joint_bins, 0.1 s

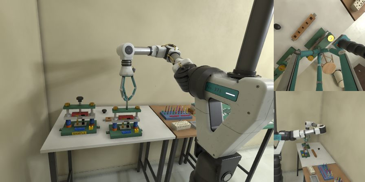R joints 49 115 -45 121 -70 89 87, 263 -447 231, -7 5 -100, -25 97 6, 5, tips 0 -4 198, 10 6 198, -9 6 198. Torso joints 357. Base. Camera 445 305 515, -30 -91 -28, -96 28 10

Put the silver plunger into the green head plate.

128 128 127 129 128 127 128 4 128 128 128 128 128 128 128 128 128 128 128 128 128
